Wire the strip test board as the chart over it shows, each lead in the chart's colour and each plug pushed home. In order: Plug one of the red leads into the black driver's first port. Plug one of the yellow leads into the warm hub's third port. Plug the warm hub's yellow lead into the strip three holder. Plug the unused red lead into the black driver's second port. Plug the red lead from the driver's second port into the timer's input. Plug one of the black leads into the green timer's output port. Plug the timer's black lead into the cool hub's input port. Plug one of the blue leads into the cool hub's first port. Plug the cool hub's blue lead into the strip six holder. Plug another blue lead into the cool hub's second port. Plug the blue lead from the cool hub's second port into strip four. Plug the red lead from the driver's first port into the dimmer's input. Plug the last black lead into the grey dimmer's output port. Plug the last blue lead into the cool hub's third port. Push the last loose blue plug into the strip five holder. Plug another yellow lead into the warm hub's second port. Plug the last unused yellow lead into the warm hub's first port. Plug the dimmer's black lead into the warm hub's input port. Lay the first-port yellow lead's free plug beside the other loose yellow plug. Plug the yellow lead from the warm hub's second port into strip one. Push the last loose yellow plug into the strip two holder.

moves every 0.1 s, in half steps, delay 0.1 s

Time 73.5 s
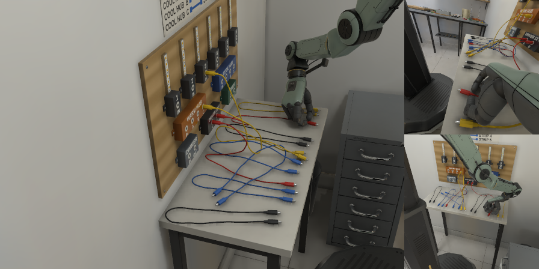C532 R581695571534591477438503421007t522538628i524575629m508554576r486552568e605600543

R487474511496500502500t500499501i500500501m500500507r500497508
R485476514m500500507r500499507
R487482509498500500500m500499506r500500505
R492490505m500499505
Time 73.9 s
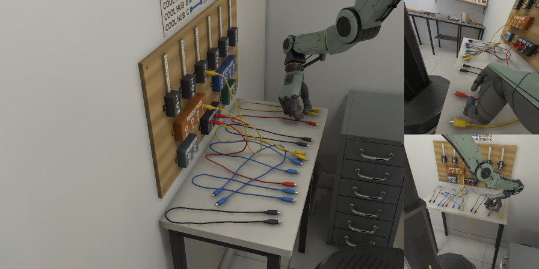C532 R578690573532591475438501421007t522538629i524575630m508553585r486548577e604599544

hold
Rm500500502r500500501
hold
R502500500500498500500
R509506491502496500500
